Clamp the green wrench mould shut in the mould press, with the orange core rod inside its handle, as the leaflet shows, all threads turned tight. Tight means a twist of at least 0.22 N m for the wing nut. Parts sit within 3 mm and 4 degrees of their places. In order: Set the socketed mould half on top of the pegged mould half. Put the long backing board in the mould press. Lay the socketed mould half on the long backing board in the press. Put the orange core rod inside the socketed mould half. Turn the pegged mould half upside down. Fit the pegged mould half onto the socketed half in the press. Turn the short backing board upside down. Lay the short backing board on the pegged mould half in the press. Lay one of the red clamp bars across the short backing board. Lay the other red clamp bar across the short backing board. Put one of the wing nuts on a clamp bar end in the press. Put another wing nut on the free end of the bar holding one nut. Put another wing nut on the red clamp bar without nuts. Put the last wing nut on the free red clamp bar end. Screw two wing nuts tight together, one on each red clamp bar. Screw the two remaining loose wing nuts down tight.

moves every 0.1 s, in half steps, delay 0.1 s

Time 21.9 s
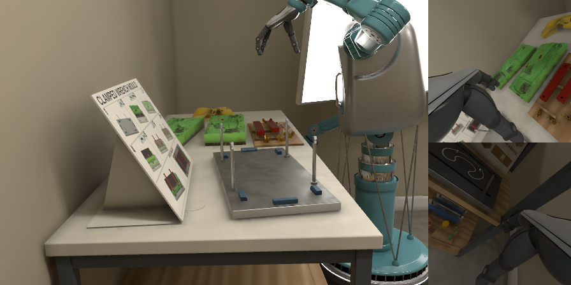C513 R605657742500600500405500531096t515488623i521606624m504606625e682570707 L553501568500600500595500469096t515512623i521394624m504394625e611486506

hold
B498501500
B491505501
B482511502
B473516502
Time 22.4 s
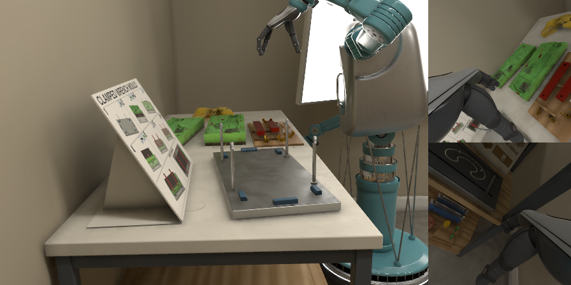C513 R607657740500600500405500531096t515488623i521606624m504606625e683570706 L554501567500600500595500469096t515512623i521394624m504394625e612486505

B465520502
B459524503
B453527504
B449530505
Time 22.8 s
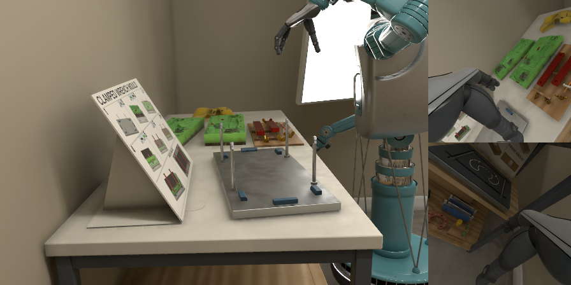C513 R619657726500600500405500530096t515488623i521606624m504606625e693570693 L568501551500600500595500470096t515512623i521394624m504394625e625486491

B446532505
B444533504
B443533504
B444532505
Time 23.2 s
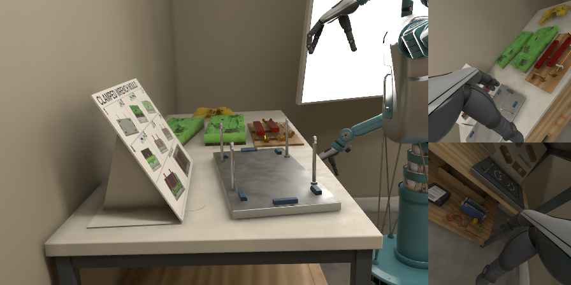C513 R636657703500600500404500529096t515488623i521606624m504606625e711570673 L588501528500600500596500471096t515512623i521394624m504394625e645486470

B447531505
B451529504
B456526503
B462522503
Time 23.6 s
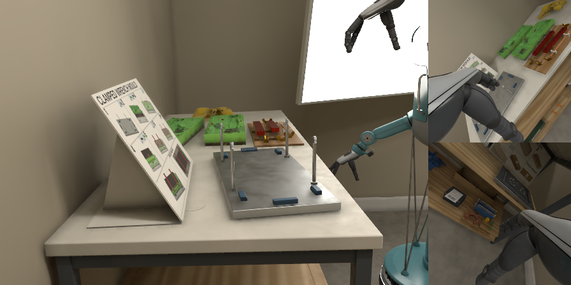C513 R653657683500600500404500527096t515488623i521606624m504606625e729570653 L607501507500600500596500472096t515512623i521394624m504394625e666486449

B469518503
B477513502
B485509501
hold
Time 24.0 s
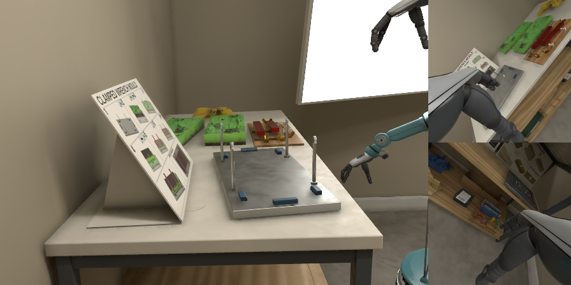C513 R663657672500600500404500527096t515488623i521606624m504606625e740570641 L618501495500600500596500473096t515512623i521394624m504394625e678486436

hold
hold
hold
hold
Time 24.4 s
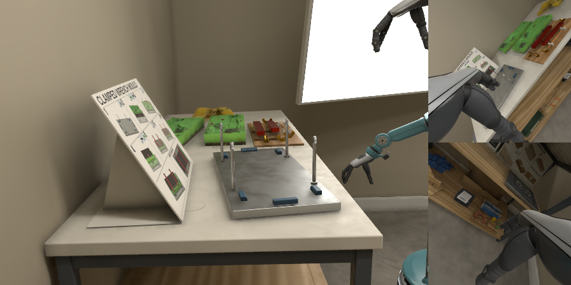C513 R663657671500600500404500527096t515488623i521606624m504606625e741570639 L618501495500600500596500473096t515512623i521394624m504394625e680486435

hold
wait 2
Li498500500m500512501
Li496500500m500543488
Li495500500m501559464
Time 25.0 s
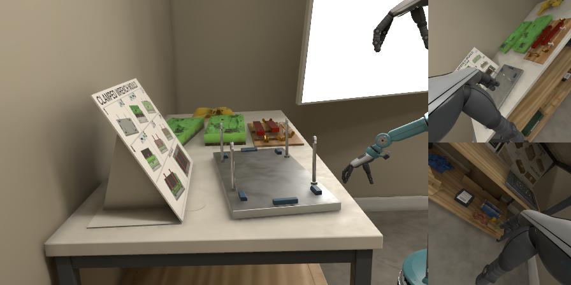C513 R663657671500600500404500527096t515488623i521606624m504606625e741570639 L618501495500600500596500473096t515512623i521394624m504396626e680486435

Lm502546454
Li498500500m502522464
Lm501505484
Lm500502493
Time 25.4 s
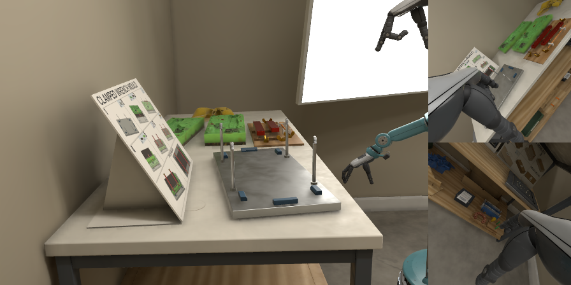C513 R663657671500600500404500527096t515488623i521606624m504606625e741570639 L618501495500600500596500473072t515512623i516396624m506455583e680486435

Lm500500495
Rm500499500
Ri498500500m500488501
Ri496500500m500457488
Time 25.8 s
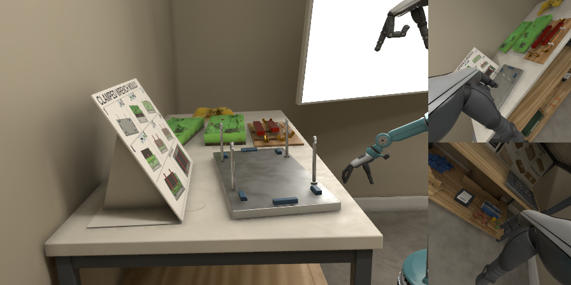C513 R663657671500600500404500527096t515488623i521606624m504606625e741570639 L618501495500600500596500473072t515512623i516395624m506456575e680486435

Ri495500500m501442464
Rm502455454
Ri498500500m502478464
Rm501495484
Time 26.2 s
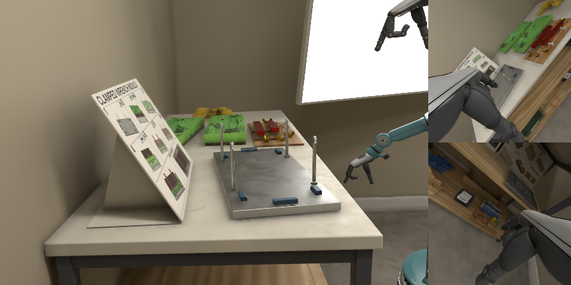C513 R663657671500600500404500527074t515488623i517605624m505549594e741570639 L618501495500600500596500473072t515512623i516395624m506456574e680486435

Rm500498493
Rm500499495
R500504500 L500504500
R502518501m500500498e504510514 L498518501e512500502
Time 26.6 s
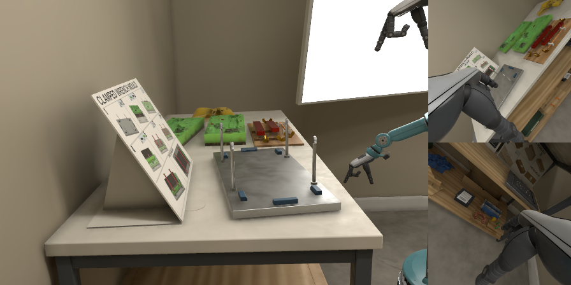C513 R663657671500600500404500527072t515488623i516605624m506544576e741570639 L618501495500600500596500473072t515512623i516395624m506456574e680486435

R502534499e506524523 L496534501e522506505
R502548499499500498500e503532524 L498548501501500498500e527512506
R500550500e497534524 L498550499e529516509
R500548500500500500500e498534520 L500546500500500500500e523522507
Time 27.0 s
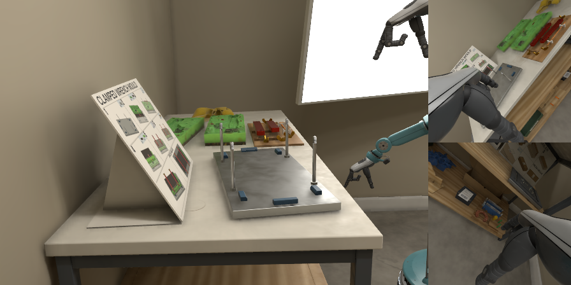C513 R663664671501600500404501527072t515488623i516605624m506544574e741575643 L618508495501600500596499473072t515512623i516395624m506456574e684487436

R498540499e502534515 L502540501e519526508
R498534501e504534514 L502536499e518528510
R498526501e509532511 L502526499e516530509
R498510501501500502500e507516511 L504510499e513514506
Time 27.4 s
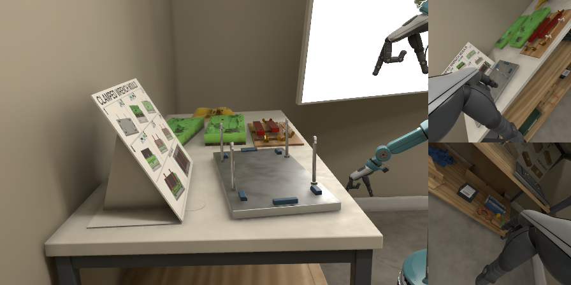C513 R663673671501600500404501527072t515488623i516605624m506544574e741582647 L618517495501600500596499473072t515512623i516395624m506456574e688492438

Re504500507
L502496499499500502500
hold
hold
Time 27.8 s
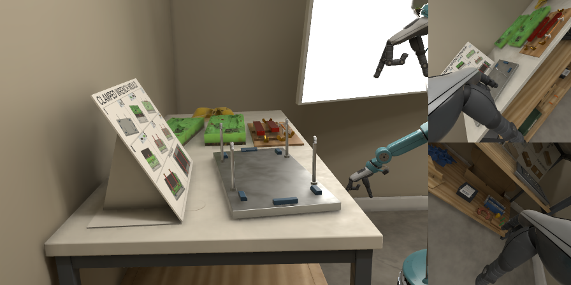C513 R663674671500600501404500527072t515488623i516605624m506544574e742584648 L619518495500600500596500473072t515512623i516395624m506456574e690494439

R486476504498500501500t500503501i499497501 L487506502506502500500t500497501i499503501
R472450510496498501500t500509501i499492501 L471508506514506502500t500491501i499508501
R457428516495498503500t500511501i500489501 L458512508520510504500t500489501i500511501
R450416520494498505500t500503501i500497501 L453514511522512505500t500496501i500504501
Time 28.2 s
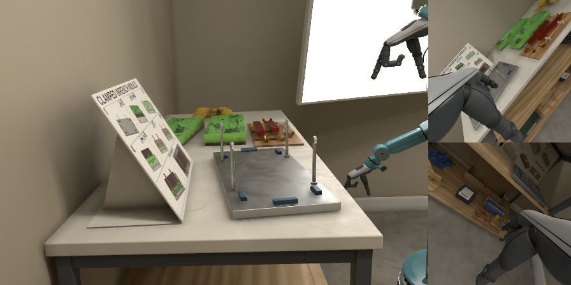C513 R660669672499600499404500526067t515491624i515602625m506544574e742583650 L615519496499600505596502471067t515509624i515398625m506456574e688495438

R445408521493496504500t500501500i500499500m500500499 L450514512524512505500t500499500i500502500m500500499
R445406521493496502500t500503500i500497500m501500500 L448514511524510503500t500497500i500503500m500501500
R447406517494498505500t500502500i500497500e482492532 L446514511524510503500t500498500i500503500m500500499
R448406511496498505500m500500499e479494527 L446516511524512505500
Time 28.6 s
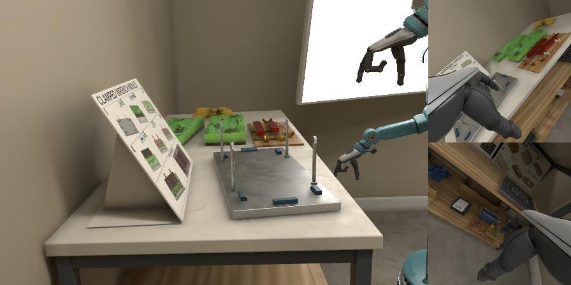C513 R649650676497600495403498524058t515497625i515596626m506544574e741580659 L605522499498598522593510464058t515503625i515405626m506456574e683500437

R450404506496496505500t500500499i500499500m500500501e477492528 L448516511525512506500m500500501
R451402502498496508500t500501500i500499500m499500500 L448514511525512506500t500499500i500502500m501500500
R453402496498496508500 L448514513524510505500m500500499
R456402493500496508500t500502500 L448516513522510505500
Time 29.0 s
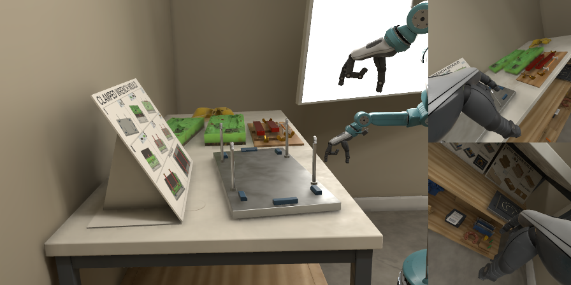C513 R638629678492599492403494522055t515498624i515594626m506544574e736579665 L593525502498592540589520458056t515502625i515406626m506457574e675505436

R457402491500496508500 L447516515520510504500t500501500i500499500m500500501
R457402489500496508500m500500499 L447516517518508503500t499500500i500501500m500500501
R456402486501496509500 L445516521516506501500t500499500i500499500
R456402486501496509500t500501500m501500500 L445518523513504500500t500499500i500501500
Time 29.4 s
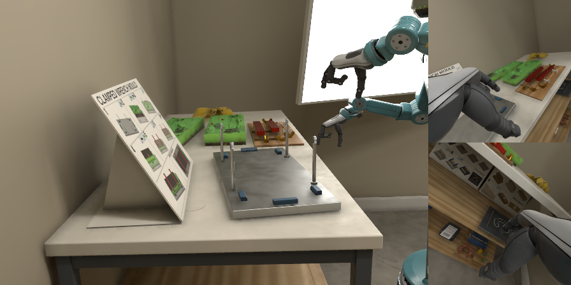C513 R628607676487599492403489519054t516500624i515594626m506544574e728577670 L582528506499585553585529456055t515502625i515407626m506456574e665511438

R455400488500496508500 L442518526509500499500m500500499
R454402488500498508500m500500499 L441518530505498497500
R448408484498498506500t500499500i500499500m500500501 L439518534499496496500
R443416482497500503500 L439518536495494494500m500500499
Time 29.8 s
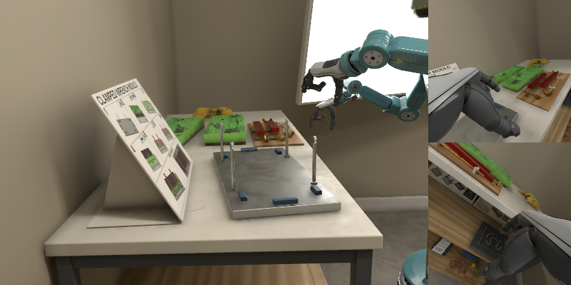C513 R618586673481598492403482517053t516501624i515594626m506544573e716574676 L569532512501580560585531457054t515500625i515408626m506456573e652517442

R433424481493502502500 L438518539492490493500t500499500i500499500m500500501
R425430477492504500500 L436518543488488492500
R416438472489506496500 L434518545486488491500e433502555
R411444470487508494500 L434520545484488491500
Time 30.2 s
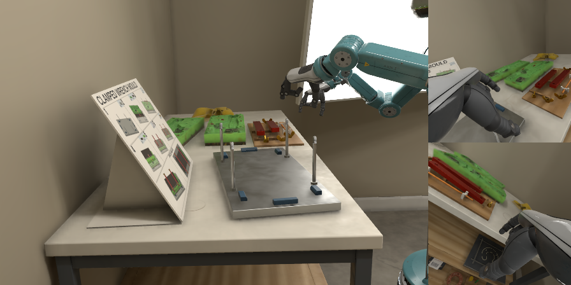C513 R604569669480597488403482519053t515500624i515593626m506544574e695568677 L556536520503583555589523460053t515500625i515407626m506456574e637523452

R408448472487508494500 L434520545484488491500
R406448471487508494500 L434520545486488491500
R407448469487508494500 L434518545486486491500
R407448469487510494500 L434518545486486491500
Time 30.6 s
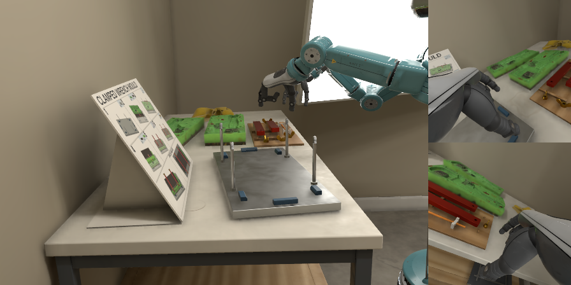C513 R584557662484597480404490526053t515500624i515593626m506544574e672558671 L542541530505589546593512465053t515499625i515407626m506456574e623522467

R406450471487510494500 L434520545486488491500
R408452472487510494500 L435520543486488491500
R422458474489508496500 L445516537487490494500
R441468482490506497500 L458512529489492496500
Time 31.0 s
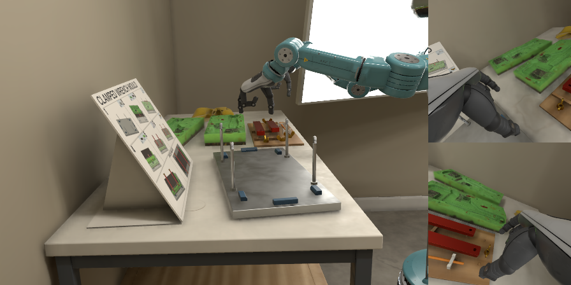C513 R564546655489595471406499533053t515500624i515593626m506544574e654540661 L528545539509592538596502473053t515499625i515407626m506456574e612518488

R468484490 L477506514
R489496496 L493502504
L498500499500498500500
hold
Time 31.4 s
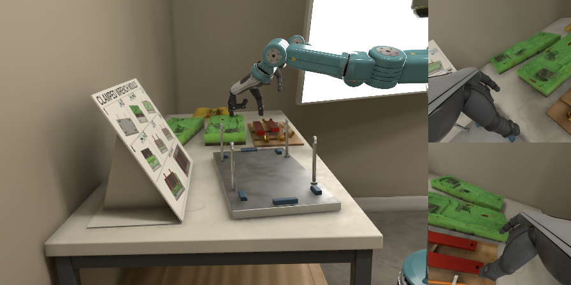C513 R556541652490594467406502535053t515500624i515593626m506544574e648530656 L522547543509594533597499476053t515499625i515407626m506456574e609514500

hold
R499500502
hold
B503499500
B510497501
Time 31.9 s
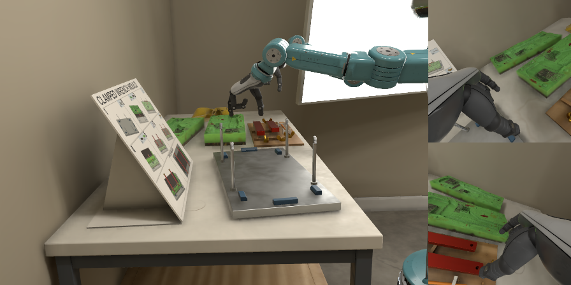C513 R556541653489594467406502535053t515500624i515593626m506544574e648530656 L522547543509594533597498477053t515499625i515407626m506456574e609514501

B520495503
B530493504
B539491505
B547489506
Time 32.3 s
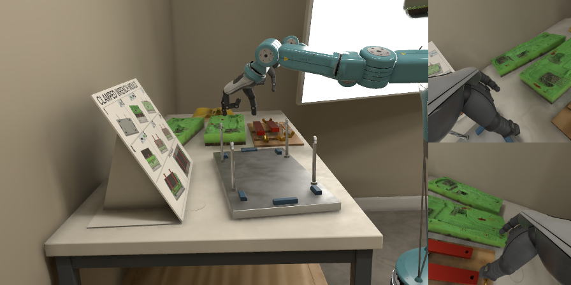C513 R548541655489594467406501535053t515500624i515593626m506544574e640530660 L515546545509594534597499478053t515499625i515407626m506456574e602514504

B554488508
B559487508
B561486508
B563485509
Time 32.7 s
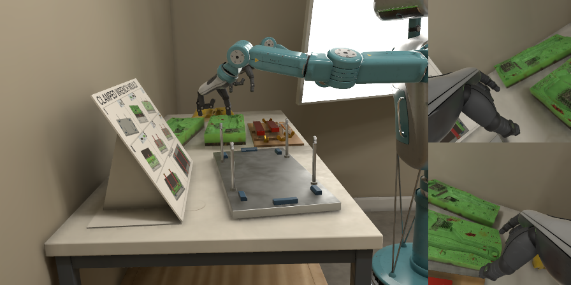C513 R525541663490594467405501533053t515500624i515593626m506544574e617530669 L494547552508594534598499480053t515499625i515407626m506456574e582514512

B563485509
B561486508
B557487508
B552488507
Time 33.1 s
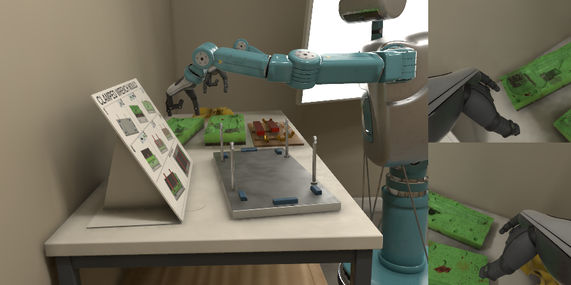C513 R497542671491594467405502530053t515500624i515593626m506544574e589530680 L469547560508594534598498483053t515499625i515407626m506456574e558514522

B546489506
B538491505
B529493504
B519495503
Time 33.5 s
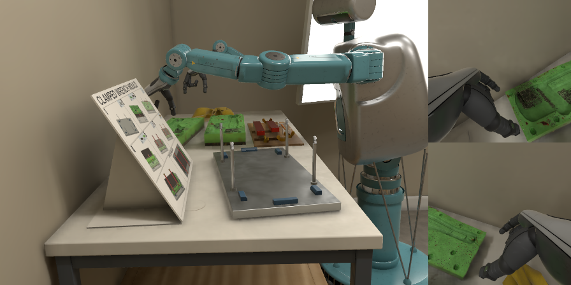C513 R476542677492594466404502528053t515500624i515593626m506544574e567530687 L450547565507594534599498484053t515499625i515407626m506456574e540514529

B509498501
hold
hold
hold
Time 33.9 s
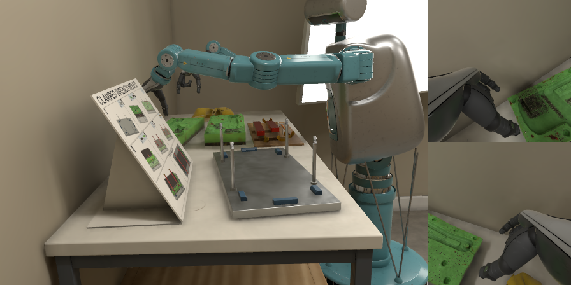C513 R471541678492594466404502528053t515500624i515593626m506544574e562530689 L445547566507594534599498485053t515499625i515407626m506456574e536514531

hold
hold
hold
R501536496 L503526497
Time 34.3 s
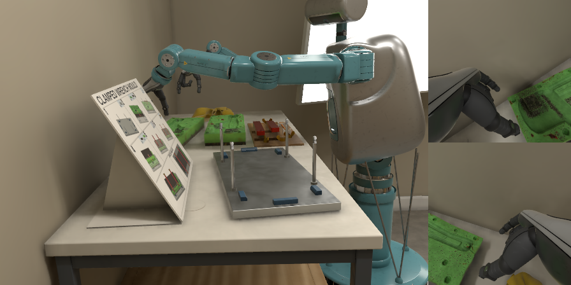C513 R471541678492594466404502528053t515500624i515593626m506544574e562530689 L446547566507594534599498485053t515499625i515407626m506456574e536514531

R500574494500498500500 L504554493500498500500
R499590491 L505566491
R500580492 L507558492
R502550494 L506536495
